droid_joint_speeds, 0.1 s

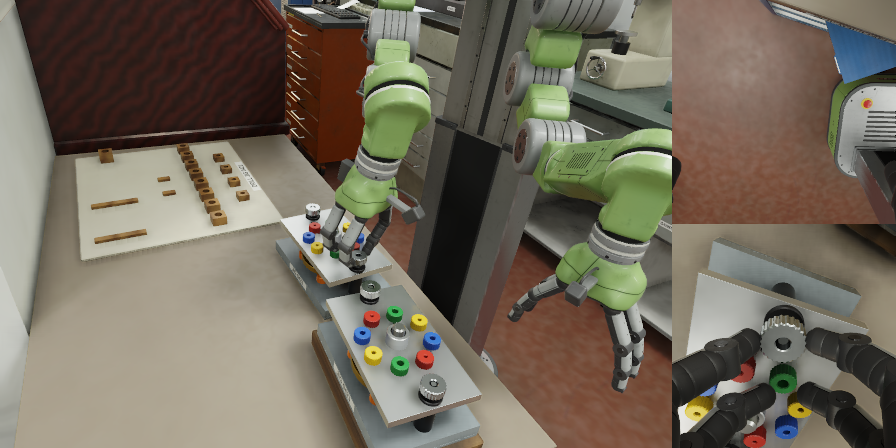R joints -45 46 7 59 98 162 138, 494 163 101, 3 -19 -98, 98 17 0, 25, tips 19 -20 147, 18 20 147, -18 16 145, -18 -13 145. L joints 44 -22 74 62 116 153 162, 358 468 72, 0 0 -100, 0 -100 0, 126, tips 18 74 147, 18 -74 147, -18 -74 147, -18 74 147. Torso joints 755. Base. Camera 914 590 520, -57 -63 -53, -77 64 7

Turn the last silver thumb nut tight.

[-0.07, -0.25, 0.14, 0.25, 0.41, -0.66, -1.34, 0.78, 0.000, -0.015, 0.005, 0.000, 0.011, 0.000, 0.000, 0.019, 0.002, 0.000, -0.018, 0.001, 0.01, -0.01, 0.01, 0.00, 0.00, 0.00, -0.01, 0.00, 0.000, 0.000, 0.000, 0.000, 0.000, 0.000, 0.000, 0.000, 0.000, 0.000, 0.000, 0.000, 0.000, 0.000, 0.000, 0.00]
